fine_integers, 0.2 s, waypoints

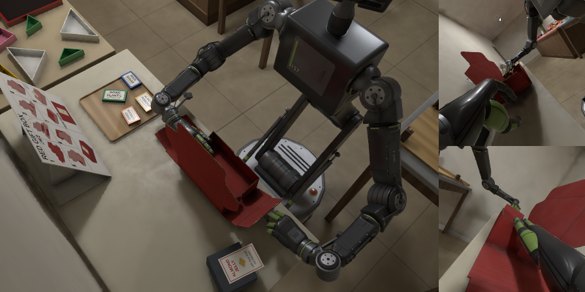R 450 -116 6, -6 57 -82, 7 82 57, 28, tips 50 105 75, 26 143 97, 4 153 102, -18 145 97, -39 123 85. L 447 268 46, 1 -52 -85, -1 85 -52, 35, tips 15 -22 124, 24 -72 125, 6 -71 125, -10 -40 66, -21 -39 60. Base. Camera 881 418 1171, -37 -37 -85, -76 65 5
44984,-11573,565,-761,-29220,-9224,2805,4965,10538,7459,2632,14339,9666,434,15345,10195,-1772,14492,9722,-3944,12332,8507,44675,26810,4620,-115,30170,-8479,3480,1511,-2171,12443,2384,-7166,12527,605,-7137,12532,-989,-4030,6627,-2129,-3908,5989,0,0,0

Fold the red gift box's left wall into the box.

44798,-11750,-1342,-1238,-28598,-8686,2931,5130,10373,7684,2632,14351,9652,401,15325,10170,-1766,14429,9786,-4547,11482,9208,44863,23640,4828,-112,29786,-9719,3500,1526,-2170,12491,2397,-7171,12540,620,-7178,12562,-995,-4043,6585,-2111,-3909,5944,-1,-11,-2
